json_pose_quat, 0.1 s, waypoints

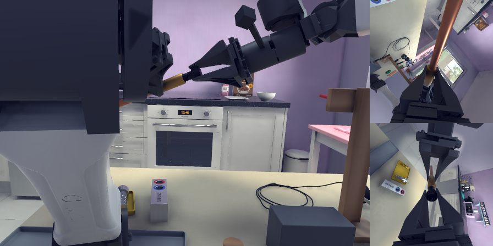R 296 179 295, 26 88 -39, 34 29 89, 23. L 321 257 261, 64 -66 -40, 64 16 75, 21. Camera -198 197 288, 98 0 -19, 1 -100 3
{"right": {"position": [0.296, 0.179, 0.295], "rotation": [0.011, 0.218, 0.804, 0.553], "gripper": 0.023}, "left": {"position": [0.321, 0.257, 0.261], "rotation": [0.545, 0.646, 0.532, 0.046], "gripper": 0.021}}

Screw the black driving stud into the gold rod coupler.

{"right": {"rotation": [-0.058, 0.315, 0.774, 0.547], "gripper": 0.013}, "left": {"position": [0.321, 0.256, 0.260], "gripper": 0.011}}
